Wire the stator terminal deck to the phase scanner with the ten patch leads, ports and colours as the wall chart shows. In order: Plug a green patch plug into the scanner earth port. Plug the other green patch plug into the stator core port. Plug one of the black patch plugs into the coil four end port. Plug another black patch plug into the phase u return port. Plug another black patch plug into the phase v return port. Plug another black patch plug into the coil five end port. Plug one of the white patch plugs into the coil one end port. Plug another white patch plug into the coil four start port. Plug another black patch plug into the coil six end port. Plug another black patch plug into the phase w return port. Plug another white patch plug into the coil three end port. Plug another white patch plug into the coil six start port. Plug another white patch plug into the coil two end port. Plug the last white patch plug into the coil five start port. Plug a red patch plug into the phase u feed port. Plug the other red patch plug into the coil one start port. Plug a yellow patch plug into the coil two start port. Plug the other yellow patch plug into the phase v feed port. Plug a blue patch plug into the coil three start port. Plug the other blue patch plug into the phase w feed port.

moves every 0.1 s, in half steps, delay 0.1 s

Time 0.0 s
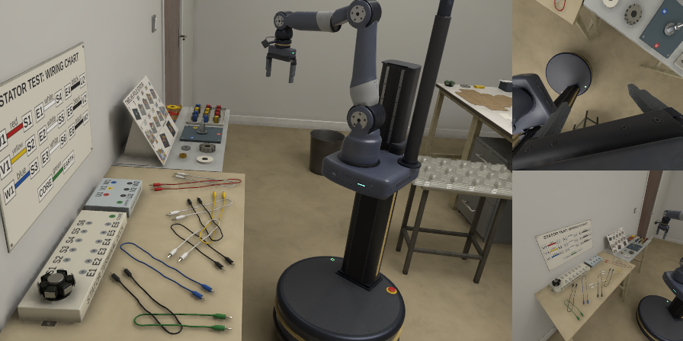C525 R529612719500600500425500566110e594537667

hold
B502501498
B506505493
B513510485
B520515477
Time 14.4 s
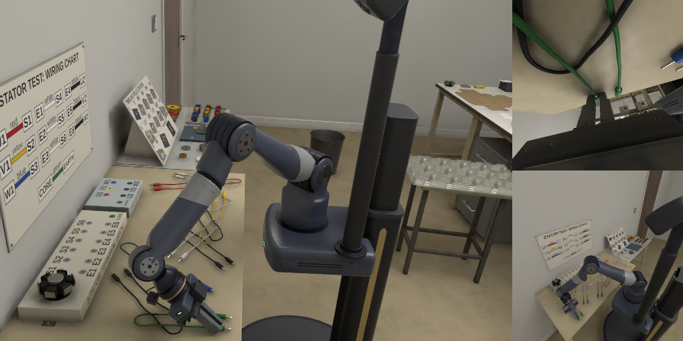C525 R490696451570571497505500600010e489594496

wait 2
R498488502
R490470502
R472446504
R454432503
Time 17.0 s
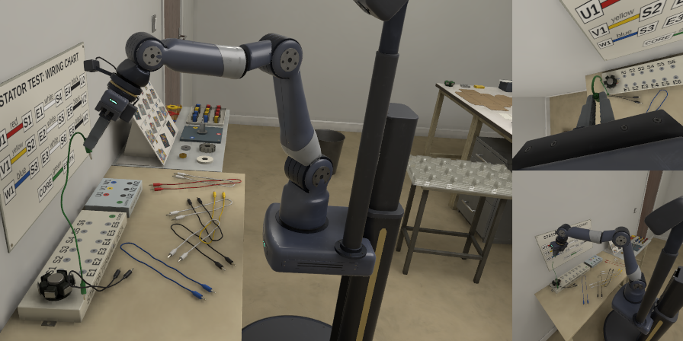C525 R415595476449582474485521597010e517552536

R549460615512508518500
R553474623512510514500
R557490629512510510500
R557506623512510508500
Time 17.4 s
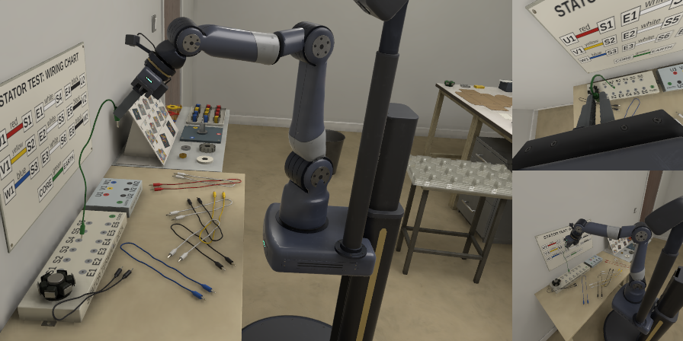C525 R424586497437575483487511599010e538546550

R551524615510508506500
R543540602508508506500
R533556590506508504500
R525566582504508502500
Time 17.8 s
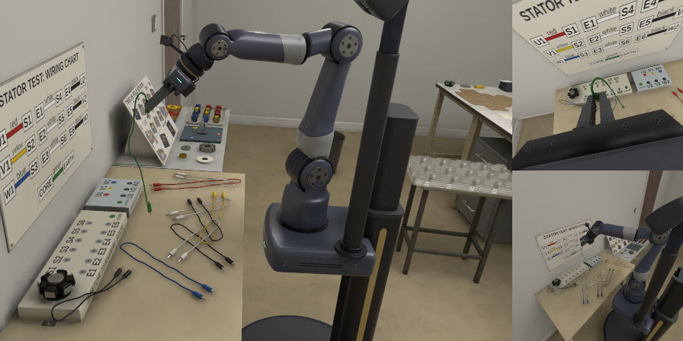C525 R436590526430571494493502600010e557546558

R517570576502508500500
R513572572502506500500
R507576560
R503574546
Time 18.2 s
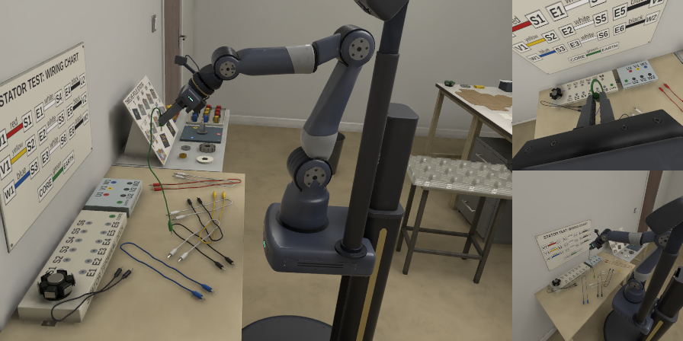C525 R440603541429571498498500600010e564548557

R496576532
R490572522
R488564518
R486550516
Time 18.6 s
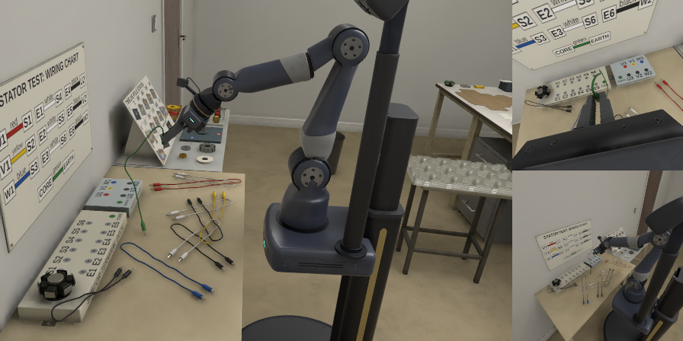C525 R440622551429571499499500600010e559547554

R488536514
R490528512
R492518508
R496510504
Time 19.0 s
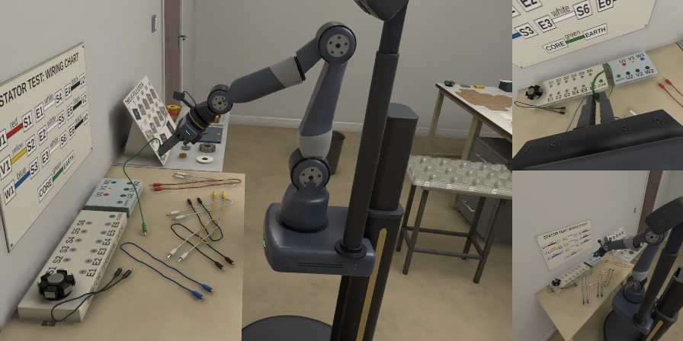C525 R437631553429571499499500600010e551546554

R500504502
hold
hold
hold
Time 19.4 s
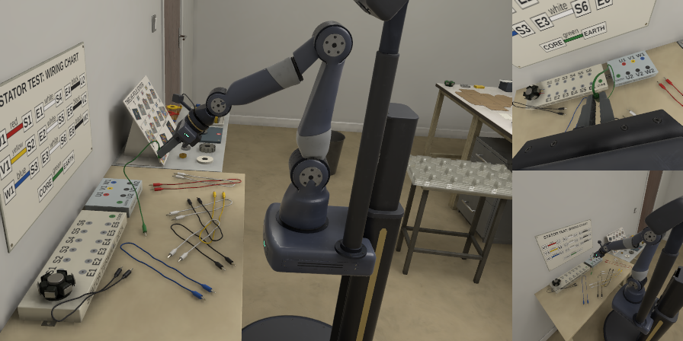C525 R437633554429571499499500600010e549546554

hold
hold
R498500500
hold
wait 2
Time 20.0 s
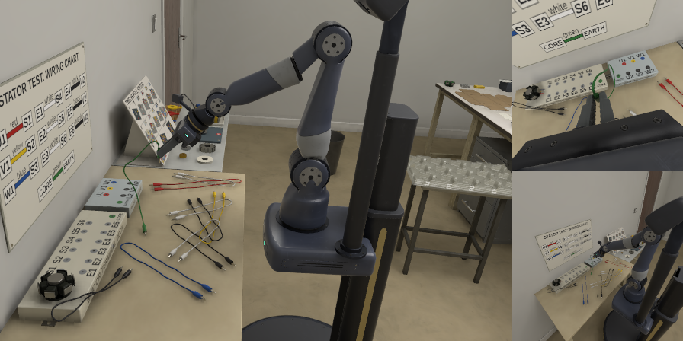C525 R436633554429571499499500600010e549546554

R496488508
R490484516
R482500534500504496500
R475524554498506494500
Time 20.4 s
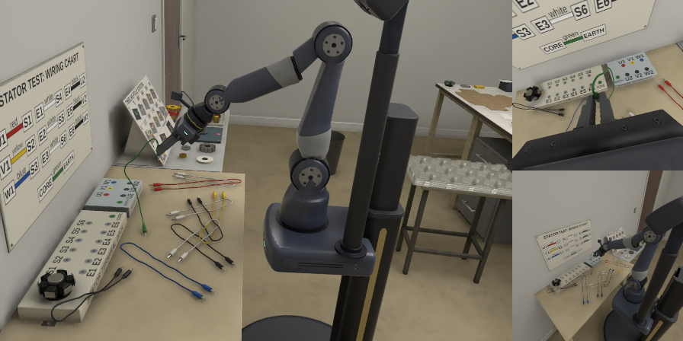C525 R435631555429571499499500600010e549546554

R473548564496504492500
R473566564494500492500
R469574558494496494500
R465576550494492498500
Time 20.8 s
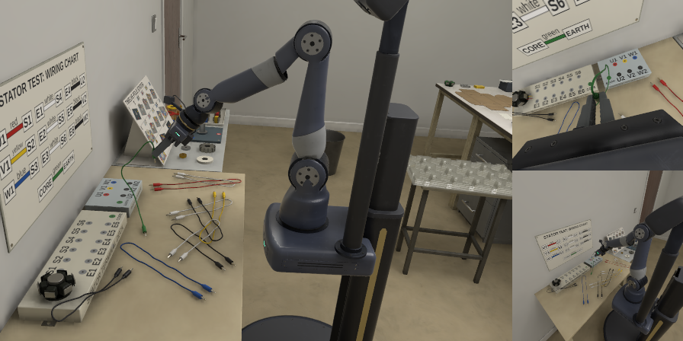C525 R429641568434575499501503600010e535546556

R456576540498488502500
R446574529500488506500
R438574515504486510500
R432568503508484512500
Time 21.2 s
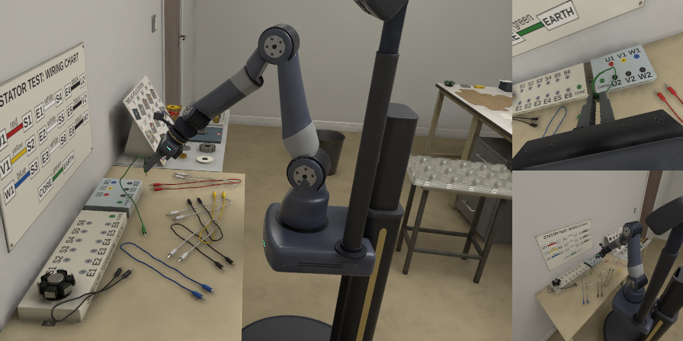C525 R419658577434575492494506600010e513552564

R434562497508486510500
R440554495506490506500
R452540493
R466528494
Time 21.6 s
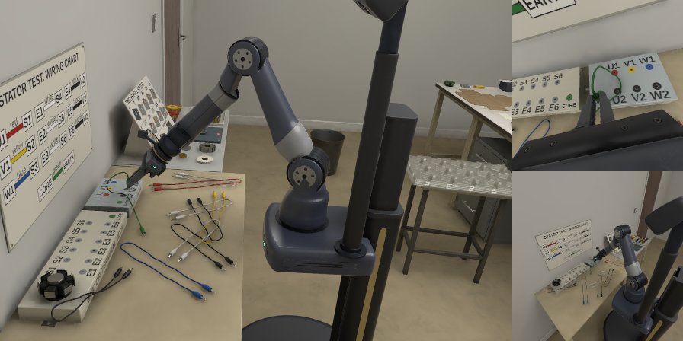C525 R407671577431571489485501599010e494563570

R480518496
R490512498
R496506498
R500502498
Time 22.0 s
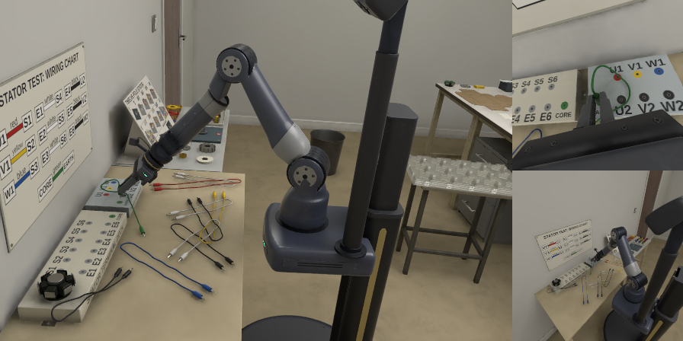C525 R400678576430571489484500599010e488568570

hold
hold
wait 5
R504504500
R504512500
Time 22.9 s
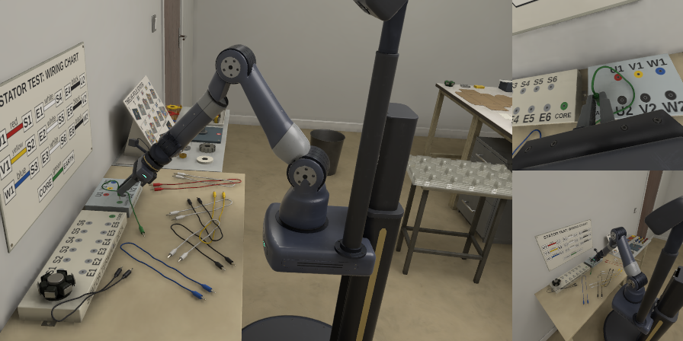C525 R399678576430571489484500599010e488568570

R502514500
R502510500
R502508500
R502512500
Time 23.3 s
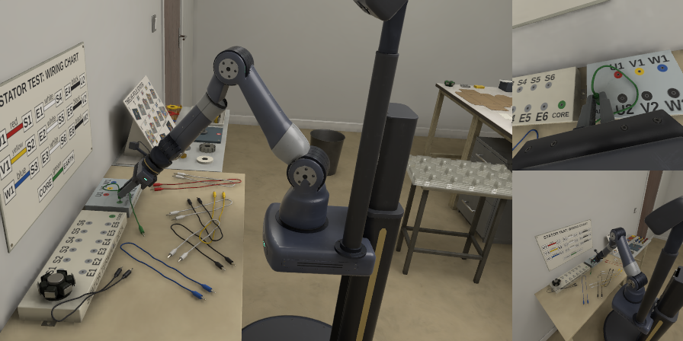C525 R400681576430571489484500599010e486569571

hold
hold
hold
R504512502
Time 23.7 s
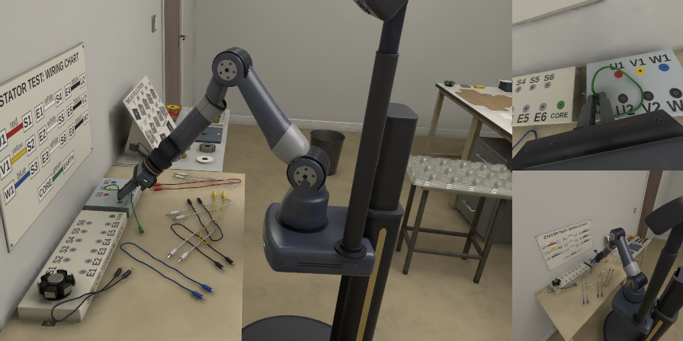C525 R399682576430570488483500599010e486570571

R504522502
R504526502
R504524502
R504524502
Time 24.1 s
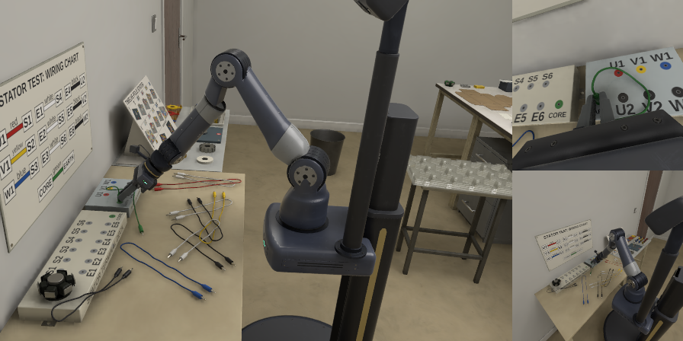C525 R399684576429569488483500599010e484571571

hold
hold
R504514502
R504506502
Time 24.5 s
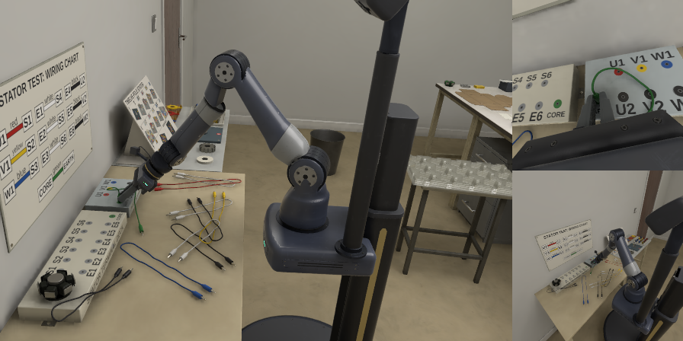C525 R400685576429569488483500599010e484572572

R504496502
hold
R504494502
hold
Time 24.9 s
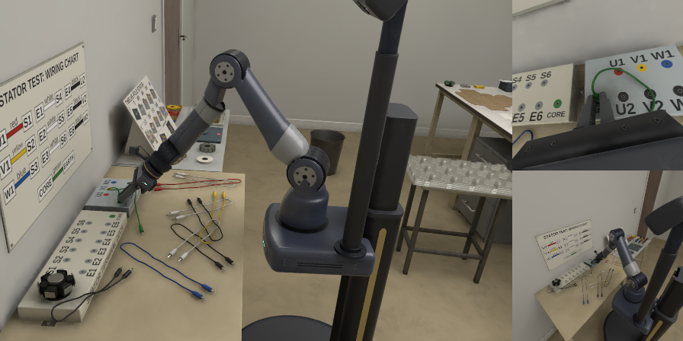C525 R400685576430571488483500599010e484572571

hold
hold
hold
hold
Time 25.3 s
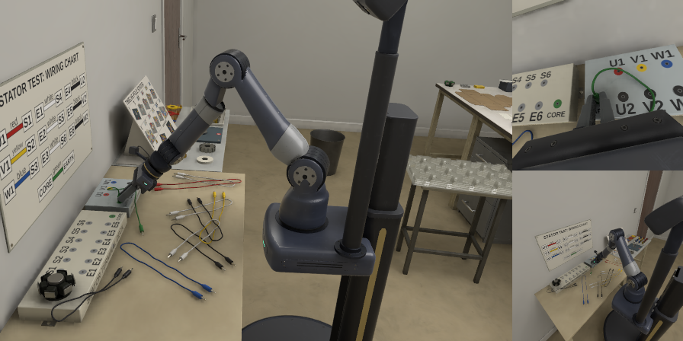C525 R399685576430571488483500599010e484572571

hold
R504494502500500500515
hold
hold
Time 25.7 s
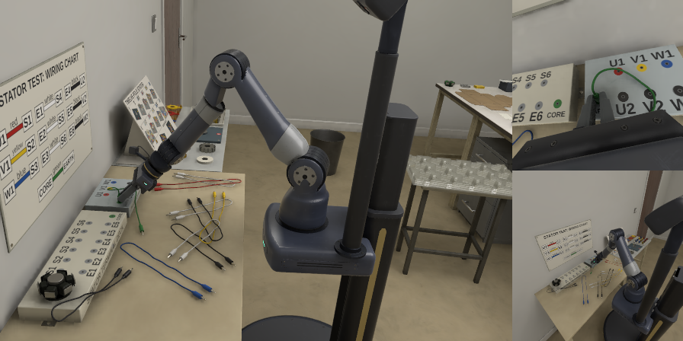C525 R399685576430571488483500599010e484572571

hold
hold
hold
hold
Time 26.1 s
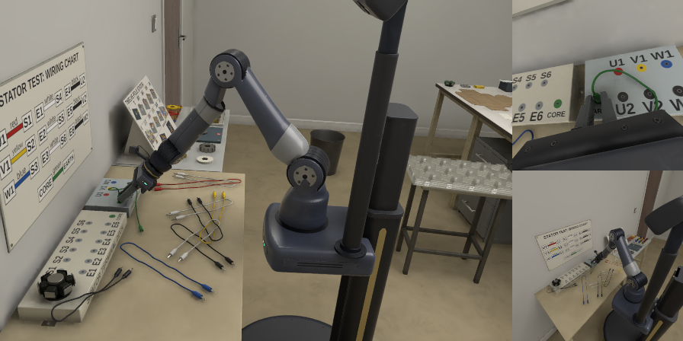C525 R400684576430571488483500599015e484571571

hold
R504496500
R514486502
R526474504
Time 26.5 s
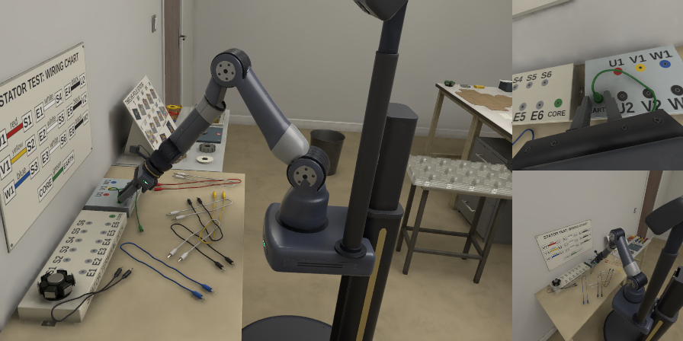C525 R400684576430571488483500599025e485571571

R540454506
R548438507496502502500
R546428505478508502500
R536428500458516500500
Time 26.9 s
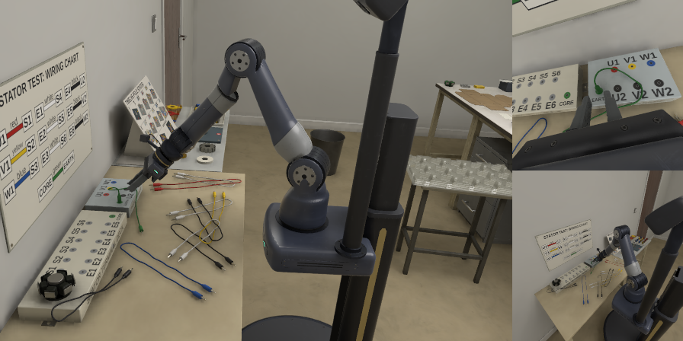C525 R409673577429570487485503599025e494563571

R524438494442518493500
R512452484434516485500
R502468470434510475500
R498482458438506465500
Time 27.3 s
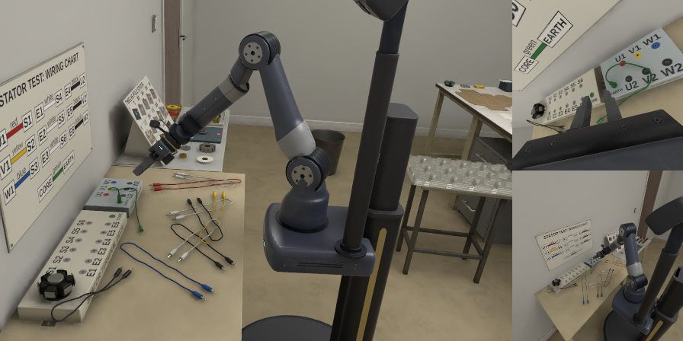C525 R413661576431565470497540592025e504558572

R499498454445504453500
R498508456451502445500
R500522464461504440500
R504532474471506436500
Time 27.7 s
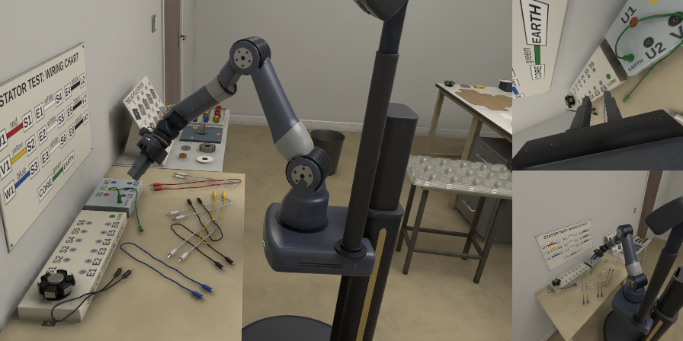C525 R413660565455567441524572565025e497562575

R508536480479506432500
R510536486487508430500
R510536492499512430500
R510536494507512430500
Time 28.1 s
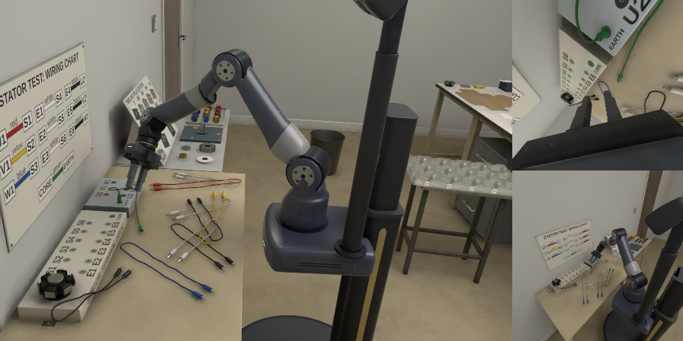C525 R414667562484573434558561554025e485572577

R512536496513514434500
R510536496519514440500
R508534498519510452500
R508532498514508466500
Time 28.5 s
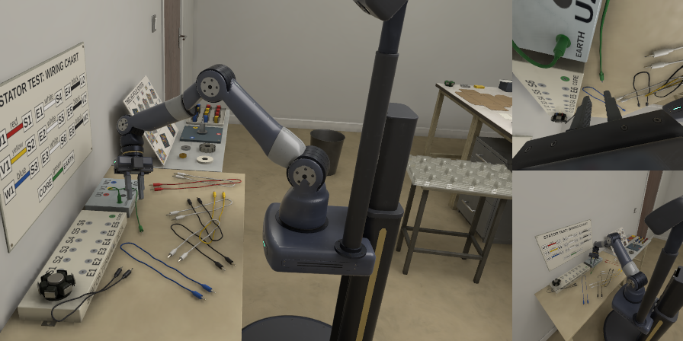C525 R416677561520579442586514549025e474584576

R506526498508506480500
R504520496504502490500
R502512498
R502504500
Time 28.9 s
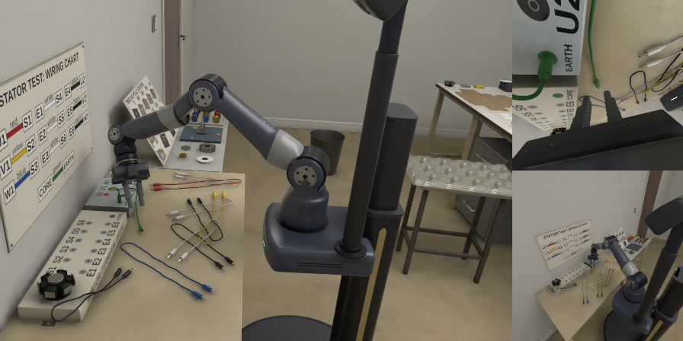C525 R417682560529579446588500547025e469591574

hold
hold
R504508494500502502493
R510518486
R514528476500506500500
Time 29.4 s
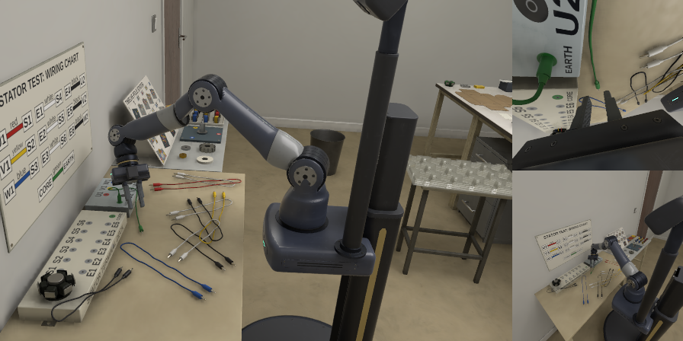C525 R417684560529579446588500547023e469591574

R516536470500510500500
R518540470500510500500
R516540472500508500500
R510534482
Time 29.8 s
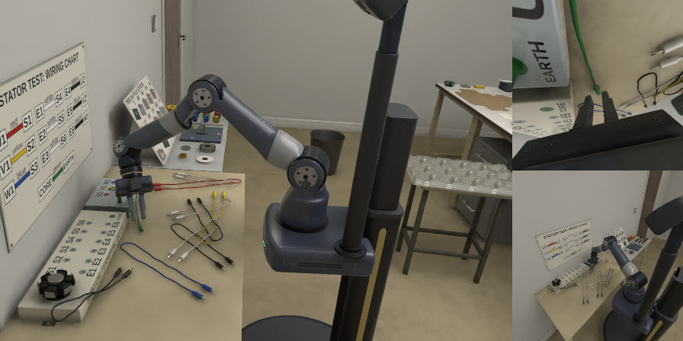C525 R420690555526579444591500542018e469591572

R506524492
hold
R504506498500500500482
hold
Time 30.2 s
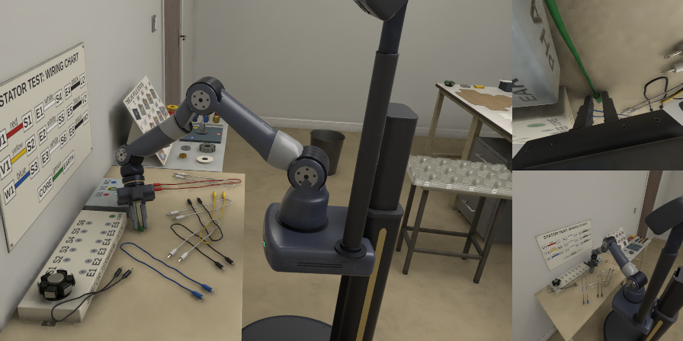C525 R421696551524579444592500540018e468593572

hold
hold
R504506500500500500500
hold
hold
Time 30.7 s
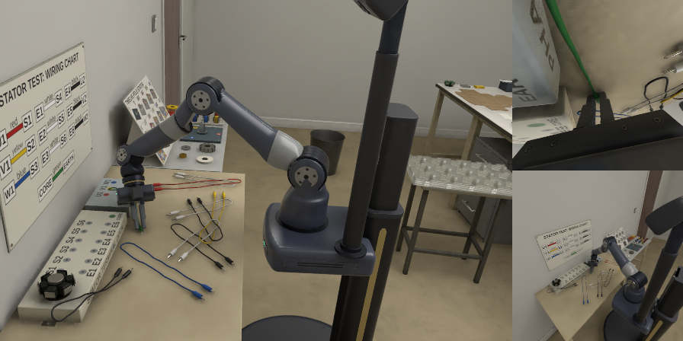C525 R421696551524579443592500540010e468593572

R500490496
R496472494504500500500
R494452492516496504500
R494442492534490508500
R496446494552488509500
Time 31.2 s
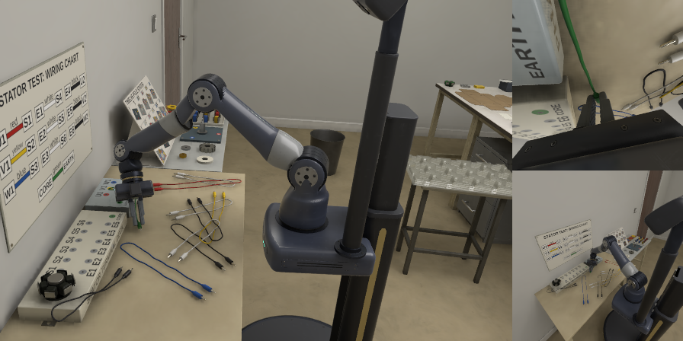C525 R420691550524582448591499541010e470588569

R498456496564488511500
R498462496568486517500
R498462492568486521500
R498460488566484527500
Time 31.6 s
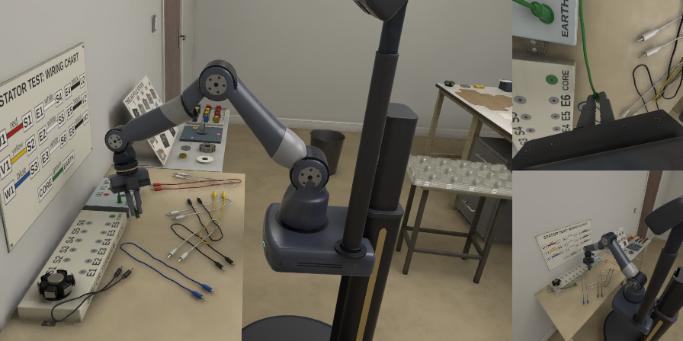C525 R419681549519598490588488546010e478575555

R500460484562480533500
R498458480558476539500
R490458478552472543500
R470472490545470547500
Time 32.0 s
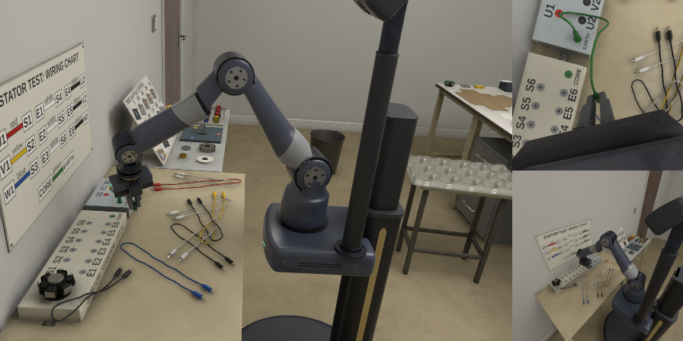C525 R419672545492592537584486552010e489567540

R448492507539470550500
R436514527529472546500
R438530541520476536500
R452536541510486520500
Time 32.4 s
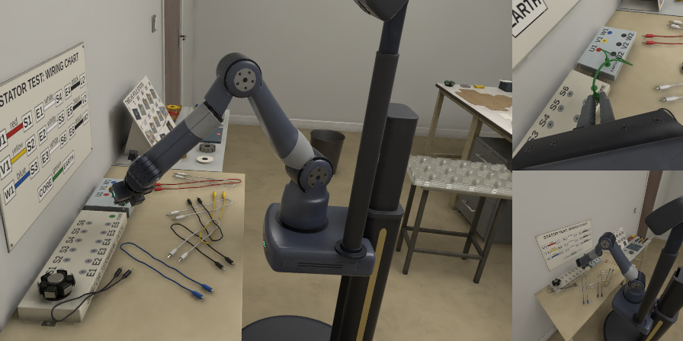C525 R408670546453568555574497567010e490568534

R468532534
R480524524
R490518516
R498510508
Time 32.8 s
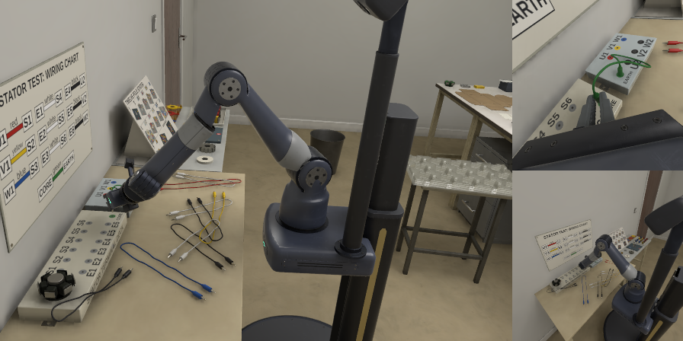C525 R400677552444562555570500572010e482574535

hold
hold
hold
R502500502
hold
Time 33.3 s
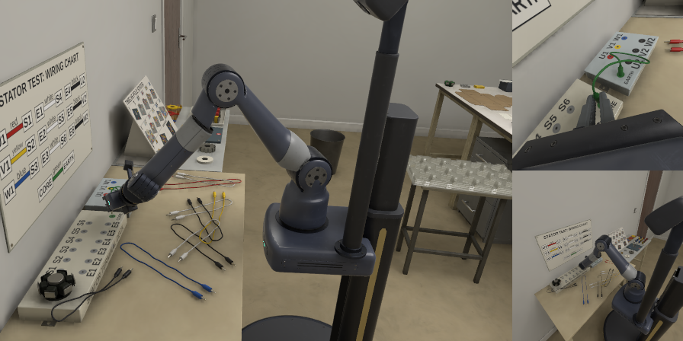C525 R399679553444562555570500571010e481575536

R502504502
R502508502
R502510502
R502510502
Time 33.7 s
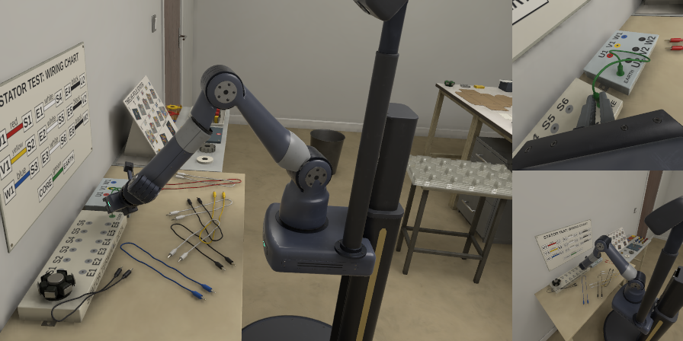C525 R400680553444562555570500571010e481576535

R502510502
R502512502
hold
hold
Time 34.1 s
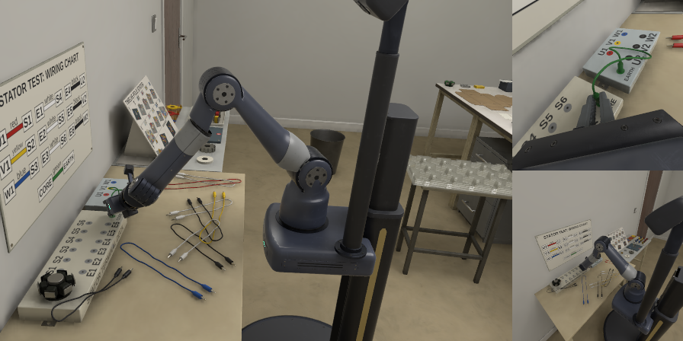C525 R400682553443561555570500571010e479577535

R502504502
hold
hold
R502510502
R502518502
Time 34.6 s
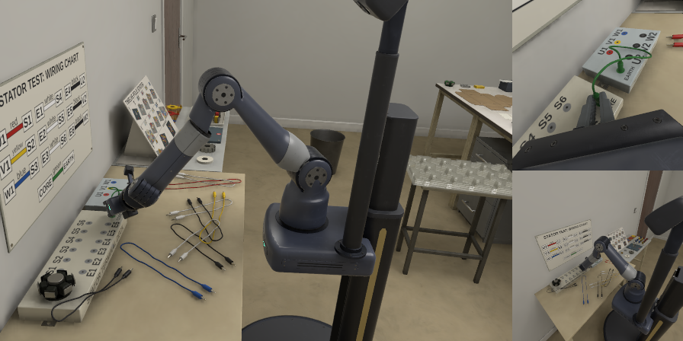C525 R400683553444561555570500571010e479577535

R502522502
R502526502
R502522504
hold
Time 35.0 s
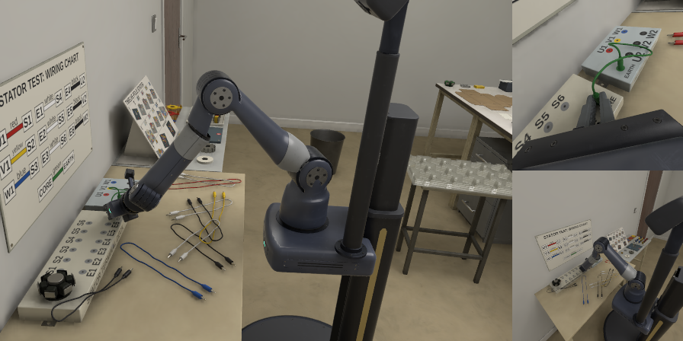C525 R400685553443560556570500571010e478579534

hold
R502508502
R502500502
R502498504
hold
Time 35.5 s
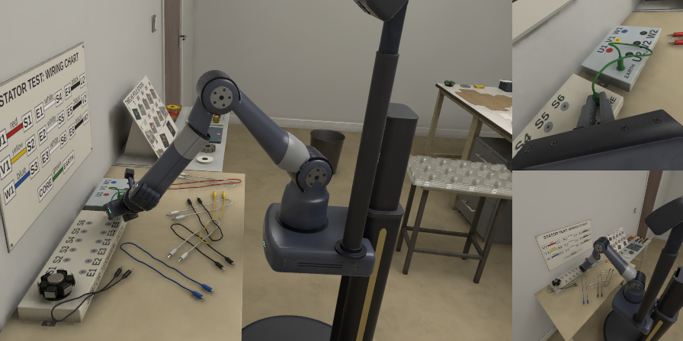C525 R400685553443561556570500571010e478579534

hold
R502498502500500500515
hold
hold
